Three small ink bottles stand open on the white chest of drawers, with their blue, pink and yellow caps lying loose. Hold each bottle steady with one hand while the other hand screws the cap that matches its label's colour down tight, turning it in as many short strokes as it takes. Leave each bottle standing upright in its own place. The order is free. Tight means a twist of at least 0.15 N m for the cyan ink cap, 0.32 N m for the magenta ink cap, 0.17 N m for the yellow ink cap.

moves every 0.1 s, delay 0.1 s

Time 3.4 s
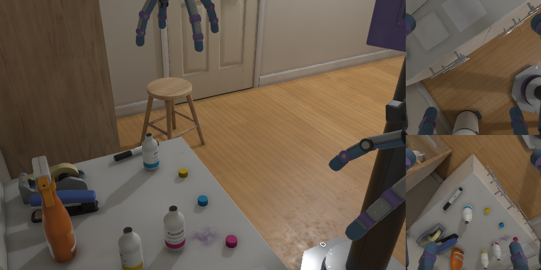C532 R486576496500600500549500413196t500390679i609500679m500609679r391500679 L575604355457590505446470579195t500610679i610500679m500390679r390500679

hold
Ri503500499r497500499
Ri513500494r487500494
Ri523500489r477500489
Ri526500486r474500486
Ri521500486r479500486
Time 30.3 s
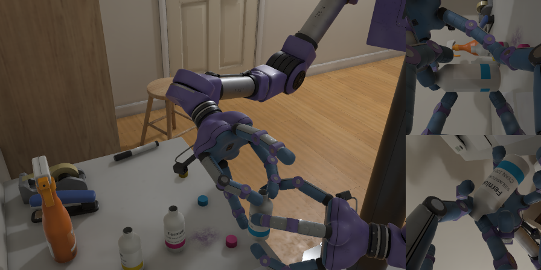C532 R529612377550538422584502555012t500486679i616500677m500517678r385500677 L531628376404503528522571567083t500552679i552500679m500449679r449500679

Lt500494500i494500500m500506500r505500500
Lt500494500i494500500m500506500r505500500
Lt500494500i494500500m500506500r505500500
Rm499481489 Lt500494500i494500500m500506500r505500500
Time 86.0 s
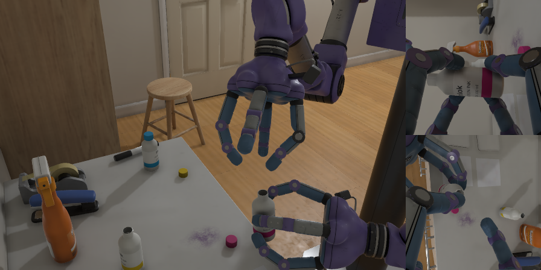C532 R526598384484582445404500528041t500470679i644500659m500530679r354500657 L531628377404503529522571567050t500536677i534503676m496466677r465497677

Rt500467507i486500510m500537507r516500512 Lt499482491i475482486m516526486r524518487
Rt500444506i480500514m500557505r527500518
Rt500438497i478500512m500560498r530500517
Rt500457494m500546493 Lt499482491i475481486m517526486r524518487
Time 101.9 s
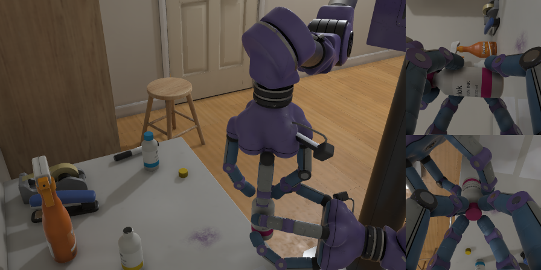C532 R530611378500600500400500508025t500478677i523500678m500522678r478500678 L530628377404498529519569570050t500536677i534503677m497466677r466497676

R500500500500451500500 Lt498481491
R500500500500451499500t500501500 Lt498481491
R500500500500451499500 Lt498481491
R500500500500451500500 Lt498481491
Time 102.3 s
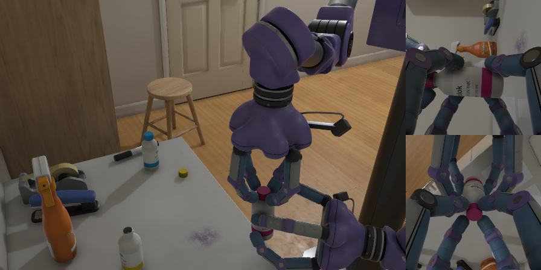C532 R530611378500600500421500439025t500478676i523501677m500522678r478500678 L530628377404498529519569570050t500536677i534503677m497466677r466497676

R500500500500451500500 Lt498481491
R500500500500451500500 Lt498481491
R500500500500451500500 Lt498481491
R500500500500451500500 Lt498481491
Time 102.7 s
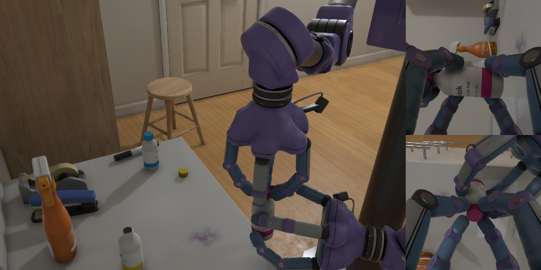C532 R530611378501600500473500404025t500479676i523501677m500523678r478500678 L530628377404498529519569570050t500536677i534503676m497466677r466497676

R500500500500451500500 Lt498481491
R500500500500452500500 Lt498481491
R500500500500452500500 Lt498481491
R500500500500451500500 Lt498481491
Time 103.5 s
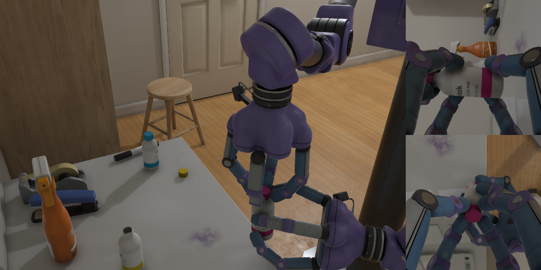C532 R530611378501600500595499470025t500479676i523500677m499523678r477499678 L530628377404498529519569570050t500536677i534503676m497466677r466497676

R500500500500451501500 Lt498481491
R501500500500451500500 Lt498481491
R500500500500451500500 Lt498481491
R500500500500451500500 Lt498481491
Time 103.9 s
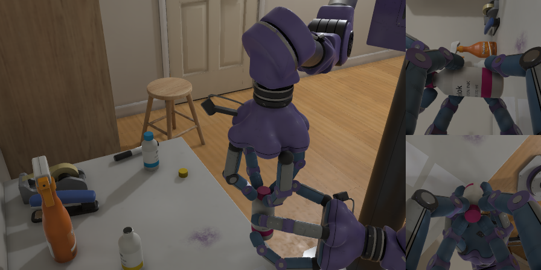C532 R530611378500600500591500542025t500479676i523500677m500523678r477499678 L530628377404498529519569570050t500536677i534503677m497466677r466497676

R500500500500451500500 Lt498481491
R500500500500451500500 Lt498481491
R500500500500455500500 Lt498481491
R500500500500472500500r501501499 Lt498481491
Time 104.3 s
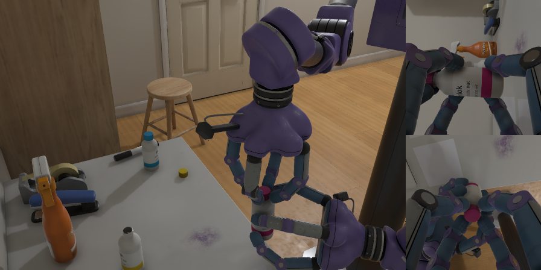C532 R529611378500600500548500588025t500478677i523500677m500523678r477499678 L530628378404497529519569570050t500536677i534503676m497466677r466497676

R500500500500490499500 Lt498481491
Rt500500501r501501500 Lt498481491
R500500500500500500500 Lt498481491
Rt500501500 Lt498481491
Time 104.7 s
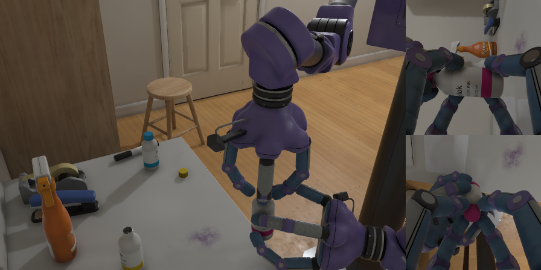C532 R530611378500600500516500599025t500478677i523500677m500523678r477500677 L530628378404497529519569570050t500536677i534503677m497466677r466497676

Lt498481491
Rt500498502i498500502m500496501r503500501 Lt498481491
Ri493500502 Lt498481491
Rt500498501i497500501m500496500r499500500 Lt498481491
Ri495500500m500495500 Lt498481491
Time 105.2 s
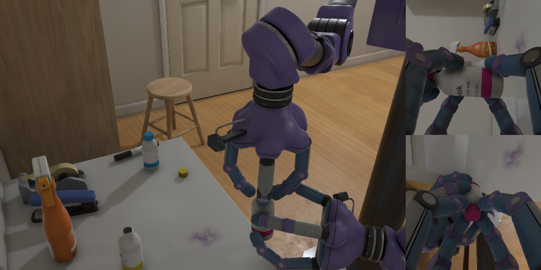C532 R530611378500600500516500599025t500477679i522500679m500522679r478500679 L530628377404498529519569570050t500536677i534503677m497466677r466497676

Rt500509496i489500493m500488494r513500494 Lt498481491
Rt500517491i478500486m500478486r525500487 Lt498481491
Rt500519489i474500482m501474482r528500483 Lt498481491
Rt500514492i480500487m501480487r522500487 Lt498481491
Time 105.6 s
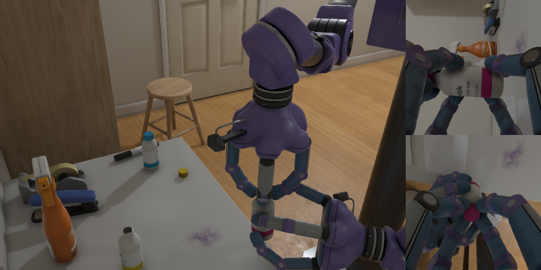C532 R530611378500600500516500599019t500479678i518500678m499517678r480500678 L530628377404497529519569570050t500536677i534503676m497466677r466497676

R500499500500503500500 Lt498481491
R500499500500520500500 Lt498481491
R500500500500539500500 Lt498481491
R500500500500548501500t500515492i477501486m499478486r524498486 Lt498481491
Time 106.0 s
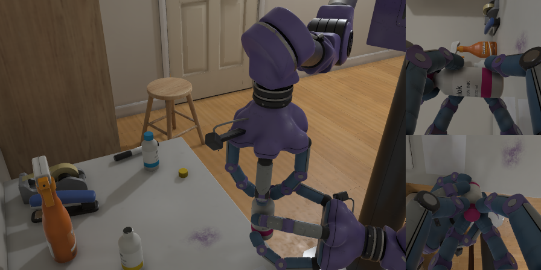C532 R530611378500600500527499596018t500479678i518500678m501517678r481501678 L530628377404497529519569570050t500536677i534503676m497466677r466497676

R500500500500549501500t500517490i474501483m498475484r527498484 Lt498481491
R500499500500549500500t500520488i471501480m498472481r530498481 Lt498481491
R499499500500549500500 Lt498481491
R499499500500549500500i471501481 Lt498482491
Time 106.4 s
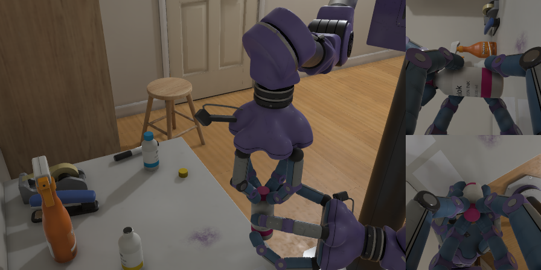C532 R530611378500600500584500554018t500479678i518500678m501516678r481501678 L530628377404498529519569570050t500535677i534503677m497466677r466497676

R499500500500549500500 Lt498482491m519527485
R499500500500549500500 Lt498482491
R499500500501549501500 Lt498482491
R499499500501549501500r530497480 Lt498482491
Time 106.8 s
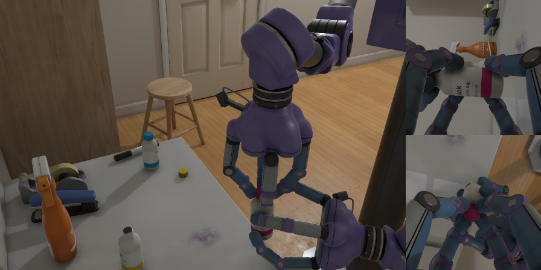C532 R530611378501600500599499485018t500479678i518500678m501516678r481501678 L530628378404498529520569570050t500535677i534503677m497466677r466497676

R499499501500549500500 Lt498482491
R499499501500549500500 Lt498482491
R499500501500549500500 Lt498482491
R499500500501549501500 Lt498482491
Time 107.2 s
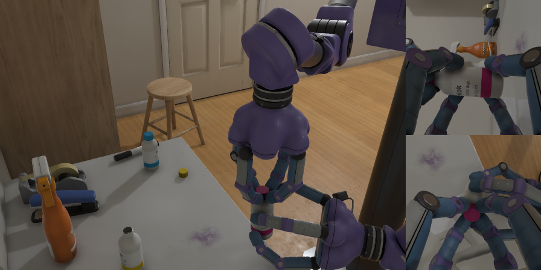C532 R530611378501600500570499429018t500479678i518500678m501516678r481501678 L530628378404498529520569569050t500535677i535503677m497466677r466497676

R499500501501548501500 Lt498482491
R499499501500540500500t501520488i472501482m498473482r530496480 Lt498482491
R499499501500530500500 Lt498482491
R499500501500525500500 Lt498482491
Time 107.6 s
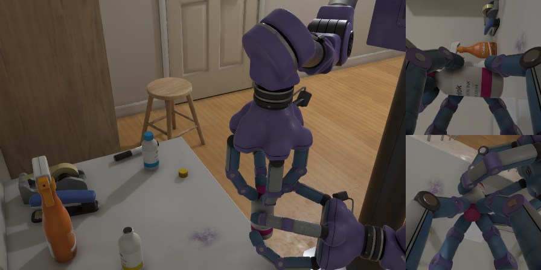C532 R530611378500600500501500400018t500480678i518501678m501517678r481501678 L530628378404498529519569569050t500536677i535503677m498466677r466497676

R500500500500524501500 Lt498482491
R500499501500524501500 Lt498482491
R500499501501524500500 Lt498482491
R499500501501524500500t501520488m496473482r531495479 Lt498482491
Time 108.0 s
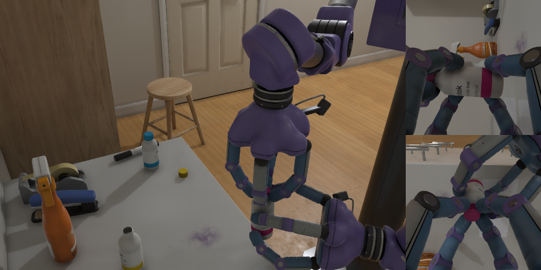C532 R530611378500600500465500406018t500480678i518500678m501517678r481502678 L530628378404497529519569569050t500535677i535503677m498466677r466497676

R499500500500524500500 Lt498482491
R500499500500524501500t501520488i472504482m494473482r530492479 Lt498482491
R500499501500524501500 Lt498482491
R500499501500519500500t501520488i472506482m491474482r529490480 Lt498482491
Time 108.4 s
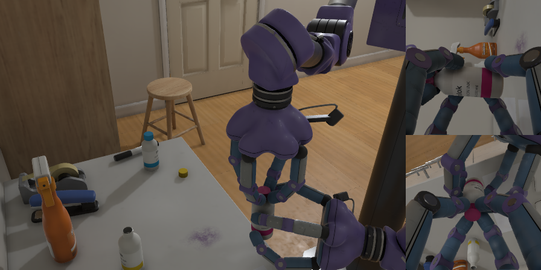C532 R530611378500600500435500424017t500480678i519498678m504516678r483504677 L530628378405497530520569569050t500535676i535503676m498466677r466497676

R499500500500512500500t501520488i472508482r529488480 Lt498482491
R499499500500509500500t502519488i471509481m488474482r529486480 Lt498482491
R500499500500509501500t502519488i471510481r529485479 Lt498482491
R500499501500509501500t502519488i472511481m487474482 Lt498482491
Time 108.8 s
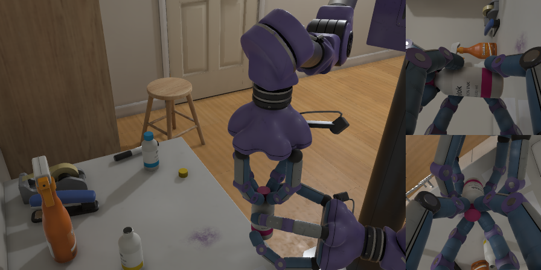C532 R530611378501600500421500439017t500480677i518496678m505516677r483506677 L530628378405497530520569569050t500535676i535503676m498466677r466497677

R500500500500498500500t502519488i472512481r529484479 L500500500500500500500t498482491
Rt502519488i473512482m486474482r530483479 Lt498482492
Rt502519489i473513482 Lt498482492
Rt502519488i472513481m486474482r530483478 Lt498482491
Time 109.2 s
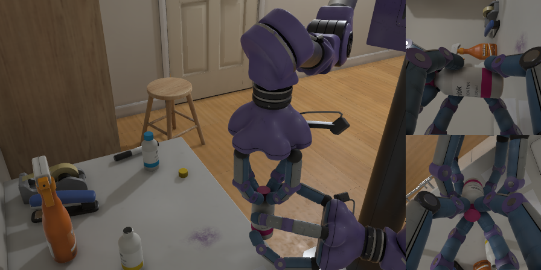C532 R530611378501600500420500440017t500480677i518497677m504516677r482505677 L530628378405497531520569569050t500535676i534503676m497466678r466497677

Rt502519488 Lt498482491
R500500500500502500500t502519488i472513481m485474482r531483477 Lt498482491
R500500500500503500500t502519488i472514481 Lt498482491
R500500500500504500500t503519488i473514482m485474482r532483477 Lt498482491
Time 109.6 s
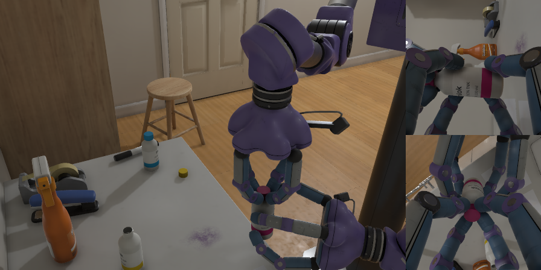C532 R530611378501600500420500440017t500480677i518498677m504516677r481503678 L530628378405497531521569569050t500535676i534503676m497466678r466497677

Rt503519488m484474482 Lt498482491r525519486
Rt503519489i473515482 Lt498482492
Rt503519489 Lt498482492m519528484
Rt503519489i473515482 Lt498482492
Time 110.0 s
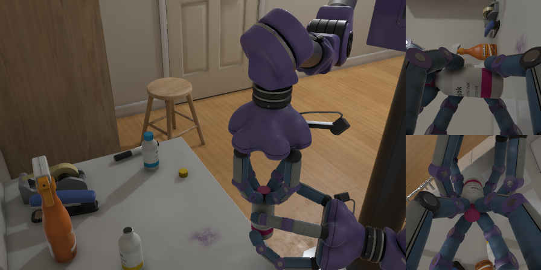C532 R530611378501600500419500442017t500480677i518498677m503516677r481503678 L530628378405497531521569569050t500535676i534503676m497466678r466497677

Rt502514492i480510488m489481488r524488485 Lt498482492
Rt501504498i494503497m496494497r507496496 Lt498482492
Rt500499500i501500500m500501500r499500500 Lt498482492
Rt500497500i503501500m499503500r497499500 Lt498482491
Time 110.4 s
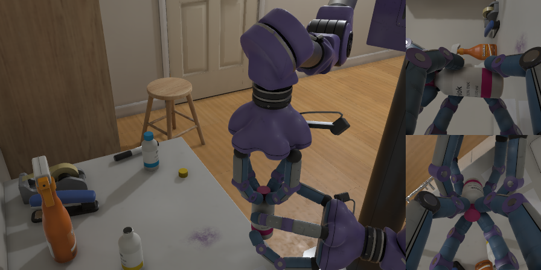C532 R530611378501600500419500442018t500479678i518498678m504517678r481503678 L530628378405497531521569569050t500535676i534503676m497466678r466497677

Rt500495500i506502500m498506500r494498500 Lt498482491
Rt500493500i508503500m496509500r493496500 Lt498482491
Rt500496501i507502501m496509501 Lt498482491
Ri504501501m498505501 Lt498482492
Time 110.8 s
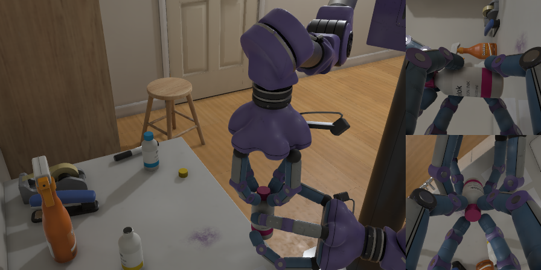C532 R530611378501600500418500443029t500474678i524499678m503523678r475502678 L530628378405497530520569569050t500535677i534503676m497466677r466497676

R500498500500501500500 Lt498482492
R500494500498504501500 Lt498482491
R500488501495508502500 Lt498482491
R501485502491514503500 Lt498482491
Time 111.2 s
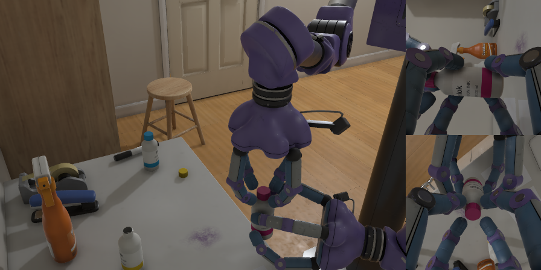C532 R530610378500600498417499445036t500472679i528500679m500528679r472500678 L530628378405497530520569569050t500535677i534503676m497466677r466497676

R501484503487519502500 Lt498482492
R501487504484522501500 Lt498482492
R501489504484523500500 Lt498482491
R501493503487519499500 Lt498482491
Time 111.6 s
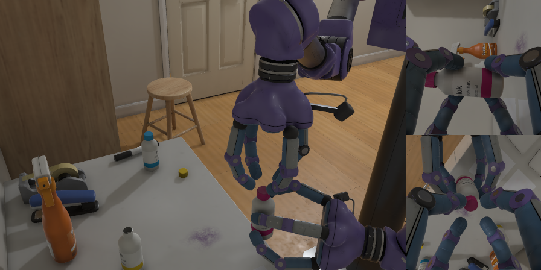C532 R530604378494598481406488469036t500472679i528500679m500528679r472500678 L530628378405497530520569569050t500535677i534503676m497466677r466497676

R501495502491513499500 Lt498482491
R500498501495506499500 Lt498482491r524519487
Lt498482492
Lt498482492
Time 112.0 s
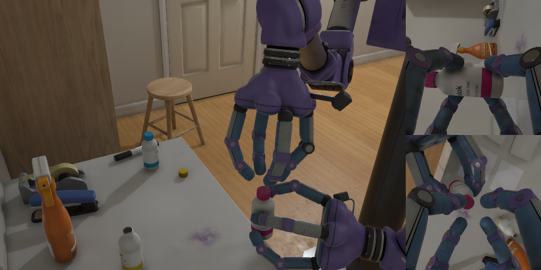C532 R530601379490594469401486491036t500472679i528500679m500528679r472500678 L530628378405497530520569569050t500535677i534503676m497466677r466497676

R500501500501500500500 Lt498482491
Lt498482491
R500500500 Lt498482491
Rt500499501i502500501m500501501r499500501 Lt498482491
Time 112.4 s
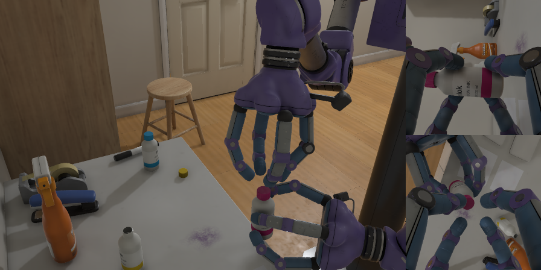C532 R530601379490594469401487491036t500472679i528500679m500528679r472500678 L530628378405497530520569569050t500535677i534503676m497466677r466497676

Rt500486505i519500507m500514505r480500507 Lt498482491
Rt500463508i562500507m500541508r444500508 Lt498482491i475481487
Rt500440504i587500495m500562503r403500489 Lt498482492
Rt500441497i594500472m500565495r408500475 Lt498482491
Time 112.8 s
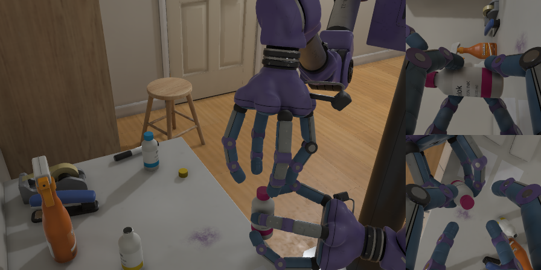C532 R530601379490594469401487491089t500446686i566500688m500554686r435500688 L530628378405497530520569569050t500535677i535503676m497466677r466497676

Rt500458493i562500471m500545492 Lt498482491
Rt500477494 Lt498482491
Rt500489496i511500491r489500491 Lt498482491
Rt500495498 Lt498482491
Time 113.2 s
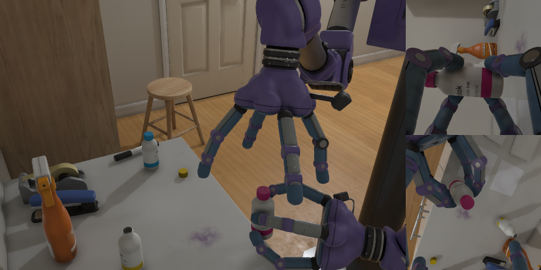C532 R530601379490594469401487491196t500392680i643500660m500609680r359500662 L530628378405497530520569569050t500535677i535503677m497466677r466497676

Lt498482491
Rt500515500m500489499 Lt498482491
R500500500499501500500t500515501m500488500 Lt498482491
R500501500498503500500t500511500m500490500 Lt498482491
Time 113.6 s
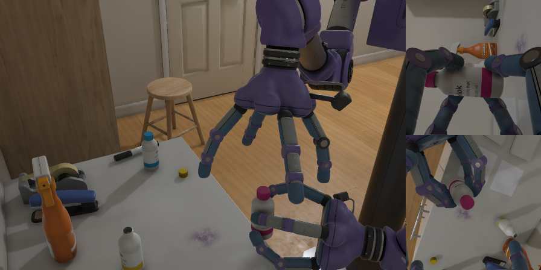C532 R530601379490594469401487491185t500398679i646500657m500603679r355500658 L530628378405497530520569569050t500535677i535503677m497466677r466497676

R500501501497504499500t500506500m500489500 Lt498482491
R501501501496504499500m500489500 Lt498482491
R500500501495505499500t500505499m500489499 Lt498482491
R500501501496505499500t500506499m500489499 Lt498482491
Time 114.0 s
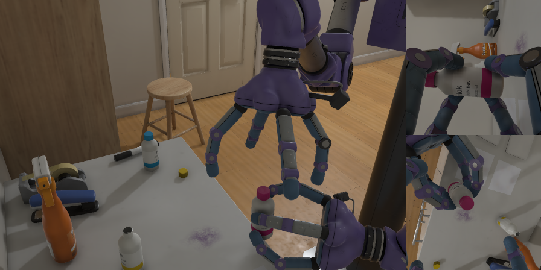C532 R530601379489593465401487497165t500407679i646500657m500591679r355500658 L530628378405497530520569569050t500535677i535503677m497466677r466497676

R500501501496505499500t500507500m500489500 Lt498482491
R501501501495505499500t500508500m500487500 Lt498482491
R501501501495505499500t500508500m500487500 Lt498482491
R500501501496505499500t500508500m500488500 Lt498482491
